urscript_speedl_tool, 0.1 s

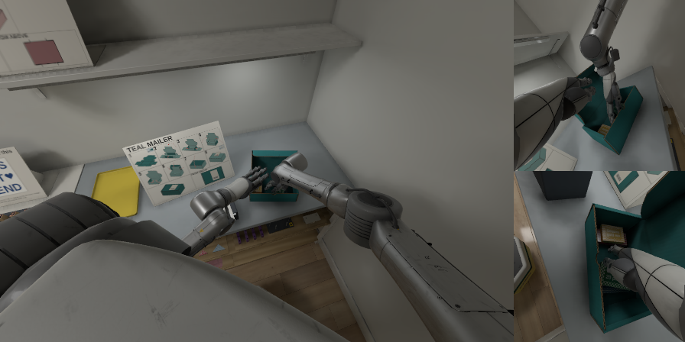R 136 778 463, 37 90 -24, -70 44 57, 40, tips 30 105 101, 29 155 104, 5 167 109, -19 153 110. L -21 670 408, 31 90 32, -61 44 -65, 38, tips 30 -105 101, 28 -152 109, 4 -166 110, -19 -156 105. Base. Head 28 52. Camera 819, 0 78 62, 100 0 0

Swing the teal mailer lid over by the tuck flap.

speedl(in_tool([0.199, 0.005, -0.019, 1.04, 0.05, -0.61]), a=5) # right
rq_move(198) # right
set_thumb([0.000, 0.000, 0.000]) # right
set_index([0.000, 0.000, 0.000]) # right
set_middle([0.000, 0.000, 0.000]) # right
set_ring([0.000, 0.000, 0.000]) # right
speedl(in_tool([0.000, 0.000, 0.000, 0.00, 0.00, 0.00]), a=5) # left
rq_move(165) # left
set_thumb([0.000, 0.000, 0.000]) # left
set_index([0.000, 0.000, 0.000]) # left
set_middle([0.000, 0.000, 0.000]) # left
set_ring([0.000, 0.000, 0.000]) # left
set_base([0.000, 0.000, 0.00])
set_head([0.00, 0.00])
